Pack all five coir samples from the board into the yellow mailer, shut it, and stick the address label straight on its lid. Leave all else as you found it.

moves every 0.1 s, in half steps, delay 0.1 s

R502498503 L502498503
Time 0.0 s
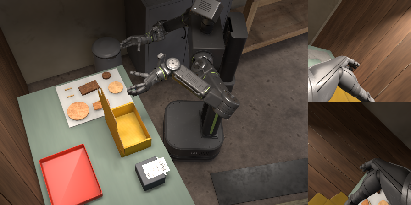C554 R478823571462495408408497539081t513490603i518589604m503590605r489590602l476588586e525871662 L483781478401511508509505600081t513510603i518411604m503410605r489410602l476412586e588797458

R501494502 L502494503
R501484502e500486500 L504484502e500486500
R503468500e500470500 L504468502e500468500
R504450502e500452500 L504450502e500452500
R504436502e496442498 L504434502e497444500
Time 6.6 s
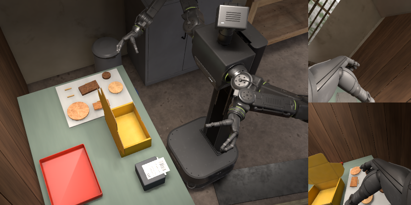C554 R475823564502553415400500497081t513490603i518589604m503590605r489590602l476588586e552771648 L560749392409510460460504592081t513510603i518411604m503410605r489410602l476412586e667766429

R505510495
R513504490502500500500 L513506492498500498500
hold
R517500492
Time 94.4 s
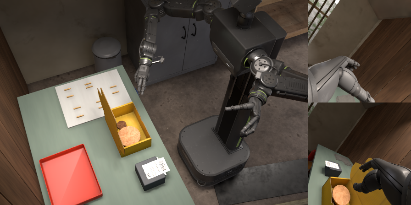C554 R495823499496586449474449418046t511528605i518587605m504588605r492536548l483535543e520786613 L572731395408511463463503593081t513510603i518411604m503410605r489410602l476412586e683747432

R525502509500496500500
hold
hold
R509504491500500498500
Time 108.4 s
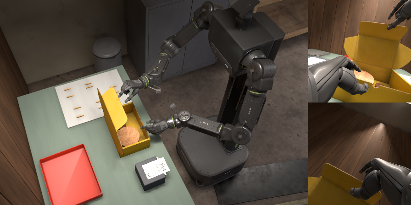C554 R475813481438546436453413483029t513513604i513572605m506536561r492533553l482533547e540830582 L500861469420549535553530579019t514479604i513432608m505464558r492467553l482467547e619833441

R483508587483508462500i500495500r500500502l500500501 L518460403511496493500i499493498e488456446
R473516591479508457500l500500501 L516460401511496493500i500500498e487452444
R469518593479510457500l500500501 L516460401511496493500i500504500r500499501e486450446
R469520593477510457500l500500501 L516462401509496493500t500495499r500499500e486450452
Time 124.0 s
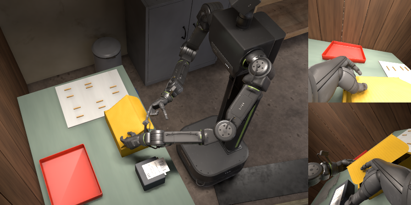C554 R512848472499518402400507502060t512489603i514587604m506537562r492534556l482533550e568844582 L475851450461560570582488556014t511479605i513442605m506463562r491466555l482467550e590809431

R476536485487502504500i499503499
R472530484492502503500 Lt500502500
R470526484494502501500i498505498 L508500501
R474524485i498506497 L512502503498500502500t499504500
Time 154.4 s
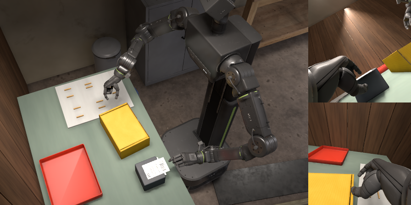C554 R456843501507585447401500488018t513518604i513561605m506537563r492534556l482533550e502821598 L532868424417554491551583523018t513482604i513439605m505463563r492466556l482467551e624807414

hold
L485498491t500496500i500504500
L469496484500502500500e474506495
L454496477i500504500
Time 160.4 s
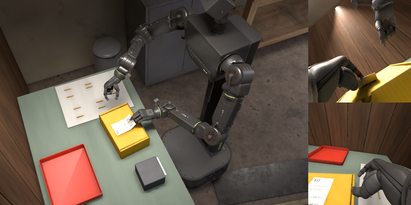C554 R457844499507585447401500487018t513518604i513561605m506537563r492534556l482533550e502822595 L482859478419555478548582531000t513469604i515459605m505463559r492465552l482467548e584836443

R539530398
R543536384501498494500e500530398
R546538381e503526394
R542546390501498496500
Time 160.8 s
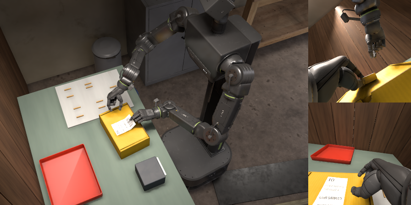C554 R463850482510585448401504487018t513518604i513561605m506537563r492534556l482533550e502828580 L482859478419555478548582531000t513469604i515459605m505463559r492465552l482467548e584836443

R537554407501498496500
R527560436
R517560465
R511554486
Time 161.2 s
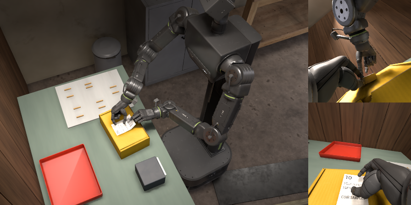C554 R467858470512585448401505486018t513518604i513561605m506537563r492534556l482533550e505831569 L482859478419555478548582531000t513469604i515459605m505463559r492465552l482467548e584836443

R507544497500500502500
R506530499498500508500
R506518499499500514500t500501500
R507516497499500516500t500509499i500493499m500500498r500500499l500500499
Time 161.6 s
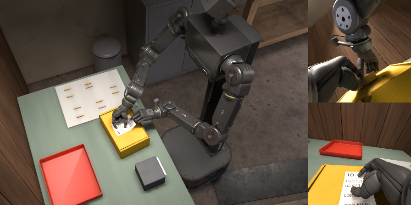C554 R467862470509584447401502486018t514517604i514560605m506537563r492534556l482533550e508833569 L482859478419555478548582530000t512470605i515459605m505463559r492465552l482467548e584836443

R507514497499500514500t501517496i501485496m500500497r500500497l501500498 Lt501497499
R507514497500500510500t501523493i502479493
Rt499515496i501486496m500500497r500500497l501500498
Rt496486504i498515505m500500502r500500502l500500501
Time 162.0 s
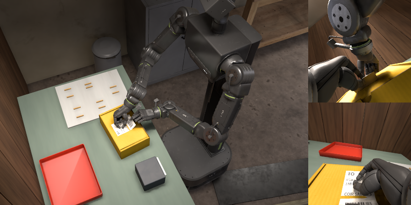C554 R468864470504584447401495486000t517535600i515543600m506537559r492534553l483533548e509834569 L482859478419555478548582531000t512470604i515459605m505463559r492465552l482467548e584836443

Rt495479505i498517505m500500502r500500502
Rt494476504i498518504
Rt493479503i498516503m500500501r500500501l500500501
Rt492481502i498513502
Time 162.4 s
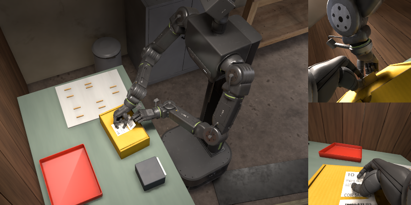C554 R468863470503584446401494486012t516522604i513557604m506537562r492534555l482533550e509834569 L482859478419555478548582530000t512470604i515459605m505463559r492465552l482467548e584836443

R504512501t492482501i498511501 Lt500499500i500501500
Rt491482500i498509501 L502498498t500501500i500501500
Li500499500
Rt490483500 L502496498t500502500i500498500
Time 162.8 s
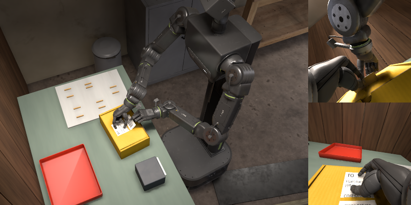C554 R467862470503584446401494486019t515519604i513563606m506537562r492534555l482533550e509834569 L482859478419555478548582530000t512471605i515459605m505463559r492465552l482467548e584836443

R504516501t490484500 Lt501502500i500496500
R504518501i499503500 L502496498t500502500i499494500
Rt489485500 L510496500t500504499i499493500
Rt489485499i499502499 L525496507t501503499
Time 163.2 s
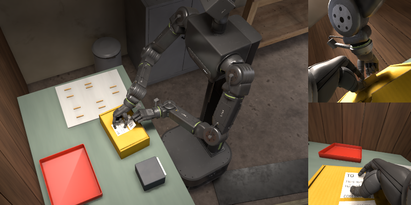C554 R467862470503584446401495486020t515518605i512564606m506537562r492534555l482533550e509834569 L482858478419555478548582530004t512476605i514456605m505463559r492465552l482467548e584836443

Rt488485499i499501500 L540498512e528514514
Ri499500500 L552498516e539518518
Rt487493499i499500500 L557496519e545520519
Rt488500499i500499500 L557496519t502497499e547518521
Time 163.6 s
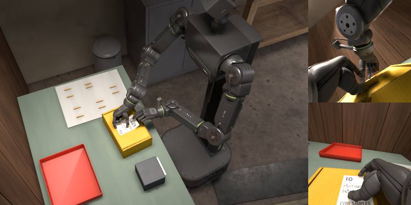C554 R468862470504584446401496486036t513501604i512562605m506537562r492534555l482533550e509834570 L488858480419555478548582530009t511480605i514454604m505463559r492465552l482467548e589838444

R504512499t488508499 L549496518t503496499e540516522
R502500498t497516500i502487497m500500499r500500499l500500499 Lt501497500i500496500m500500501r500500501l500500501
R500488498t501537495i505469488m500500497r500500498l500500498e489492502 Lt500497501i499495501m500500502r500500502
R498476498t504553485i508459476r500500497e485490503
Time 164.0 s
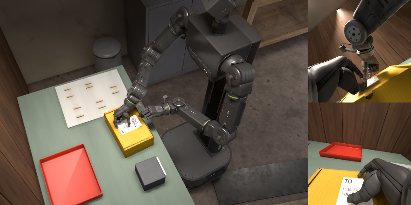C554 R468862470504585447401496486017t513512604i514546601m506537561r492534554l482533549e509833569 L494857482419555479548582530006t513476604i514451605m505463560r492465553l482467549e595840446

R508470502t505545481i506474483m500500497l501500498e488492510 Lt500498500m500500502l501500501
R526466511499500506500t499490502i496526509m500500503r500500502l500500501e497498518 Lr500501501
R544478523m500500502r500500502e509504528 Li500499500
R557494530e519510536 Lr500501501
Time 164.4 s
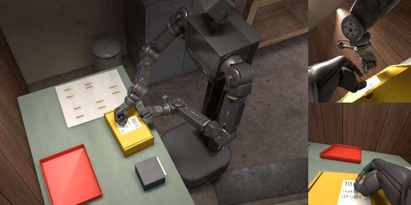C554 R470858471502585447401494486007t513524603i513552604m506537561r492533554l482533549e508833571 L494857483419555478548582530005t513474604i513448605m505463562r492466555l482467550e596840446

R553512529m499500501r500500501l500500501e521512537
R541524520e519510528
R526532511m500500501
R513536505
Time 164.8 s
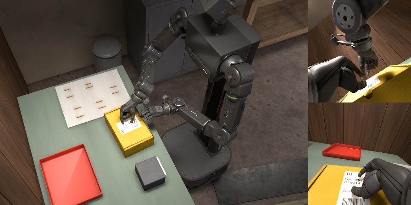C554 R477860475502584446401493486018t512518604i513560605m505537562r492533555l482533550e512835576 L494857483419555478548582530005t513474604i513448605m505463562r492467555l482467550e596840446

R506532501
R504520499
R502508498
R503494496t498499501
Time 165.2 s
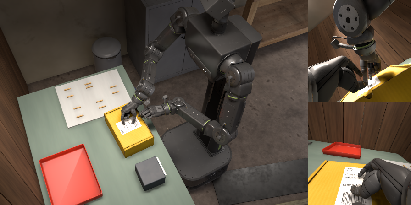C554 R477863476502584446401493486017t515519604i513561605m505537562r492533555l482533550e513836576 L494857483419555478548582530005t513474604i513448605m505463562r492467555l482467550e595840446

R501478496t497498501
R501462496t496498501
R502458498t498499500
R502470500t500501500
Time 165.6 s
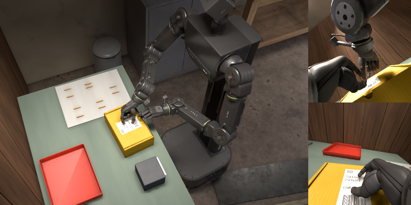C554 R477859475502585447401493486019t511517605i513561605m505537562r492533555l482533550e512835576 L493857482419555478548582531005t513474604i513448605m505463562r492467555l482467550e596840446

Rt501501500
hold
hold
hold
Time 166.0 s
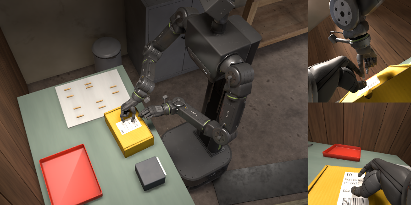C554 R477857475502585447401493486018t512518605i513561605m505537562r492533555l482533550e512835575 L493857483419555479548582530005t513474604i513448605m505463562r492467555l482467550e596840446

R504500499 L504500499
hold
hold
L505502497
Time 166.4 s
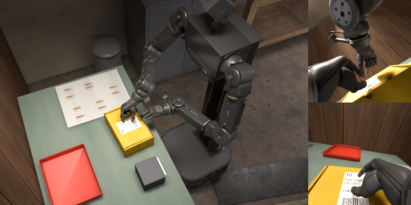C554 R477857475502584447401493486018t512518605i513561605m505537562r492533555l482533550e512835575 L494857483419555478548582530005t513474604i513448605m505463562r492467555l482467550e596840446

hold
hold
hold
R516498503500502500500 L523500509
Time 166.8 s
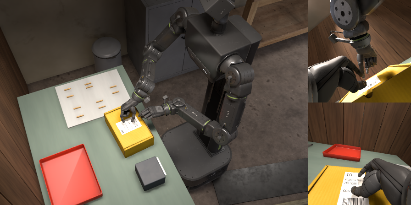C554 R477857475502584447401493486018t512518605i513561605m505537562r492533555l482533550e512835575 L494858482419555479548582530005t513474604i513448605m505463562r492467555l482467550e596840446

R529498508500504500500 L539500518e523510519
R539496510 L552500525e537514528
R541498510502504500500 L552500525e537512528
R529506506 L539500518
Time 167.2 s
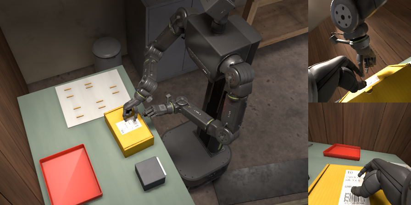C554 R481856477501584447401493488018t512518605i513561605m505537562r492533555l482533550e514836576 L500858486419555479548582530005t513474604i513448605m505463562r492467555l482467550e601841448

R518516503
R510526500500502500500e502500511
R508534502
R508538502
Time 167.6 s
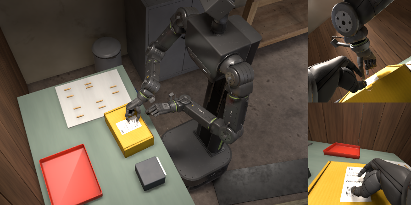C554 R483859477500585447401494489018t512518605i513561605m505537562r492533555l482533550e516837577 L502858487419555479548582530005t513474604i513448605m505463562r492467555l482467550e604841449

R506536501
hold
hold
R502500498
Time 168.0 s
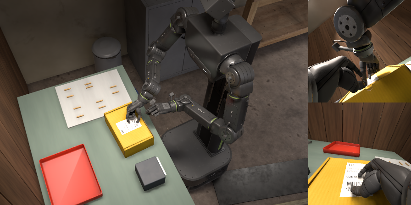C554 R484863478500584446401494490017t515519604i513561605m505537562r492533555l482533550e517838578 L503857487419555479548582530005t513474604i513448605m505463562r492467555l482467550e604841449

R501486496t497498500
R501470496
R501456496
R502462498
